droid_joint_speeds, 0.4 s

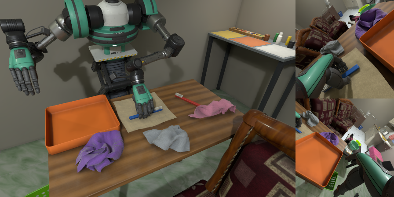R joints -9 52 48 126 66 -91 6, 399 -443 191, 0 0 -100, 100 0 0, 96, tips 15 -12 123, 21 106 124, 4 106 125, -13 107 122, -28 104 102. L joints 72 12 -80 86 28 -78 71, 554 -71 17, -1 0 -100, -100 7 1, 22, tips 15 -28 124, 21 -66 126, 4 -65 125, -12 -65 122, -28 -68 109. Torso joints 199. Base. Camera 1140 -333 541, -73 38 -56, 46 89 1

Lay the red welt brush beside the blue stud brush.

[0.00, 0.00, 0.00, 0.00, 0.00, 0.00, 0.00, 0.00, 0.000, 0.000, 0.000, 0.000, 0.000, 0.000, 0.000, 0.000, 0.000, 0.000, 0.000, 0.000, 0.000, 0.000, 0.000, 0.06, 0.02, 0.02, 0.05, 0.06, -0.06, -0.01, 0.75, 0.000, 0.000, 0.000, 0.000, -0.002, -0.002, 0.000, -0.005, 0.000, 0.000, -0.005, 0.000, 0.000, -0.002, 0.000, 0.000, 0.000, 0.000, 0.000]
